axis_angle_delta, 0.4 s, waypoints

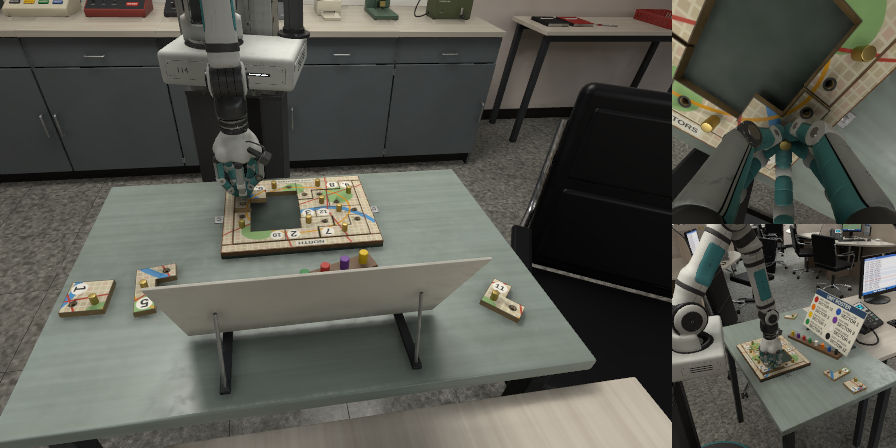R 360 123 45, 1 2 -100, -6 -100 -2, 8, tips 0 -10 146, 11 -3 146, 8 10 146, -8 10 146, -10 -3 146. Base. Camera 1134 364 568, -79 -2 -62, -6 100 4

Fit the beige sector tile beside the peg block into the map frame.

position: -0.1 -0.1 -0.9; gripper: 0.0; thumb: 0.0 1.4 -0.8; index: -2.1 0.7 -1.4; middle: -1.2 -1.6 -1.3; ring: 1.2 -1.5 -1.3; little: 2.1 0.4 -1.5
base: 0.0 0.0 0.0
